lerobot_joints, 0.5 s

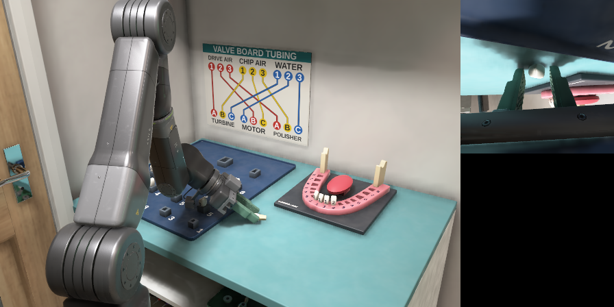R joints -23 47 114 -83 49 -24, 529 12 17, 40 -64 -65, 85 53 0, 29. Torso joints 453. Base. Camera -256 -512 595, 73 55 -40, 59 -81 -4
{"j1.pos": -23.5, "j2.pos": 47.4, "j3.pos": 114.5, "j4.pos": -82.8, "j5.pos": 49.2, "j6.pos": -24.0, "grip.pos": 27, "t1.pos": 452.9, "forward.pos": 0.0, "left.pos": 0.0, "turn_left.pos": 0.0}

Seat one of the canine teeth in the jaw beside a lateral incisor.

{"j1.pos": -23.5, "j2.pos": 47.4, "j3.pos": 114.4, "j4.pos": -82.6, "j5.pos": 49.2, "j6.pos": -24.1, "grip.pos": 0, "t1.pos": 452.9, "forward.pos": 0.1, "left.pos": 0.0, "turn_left.pos": 0.0}
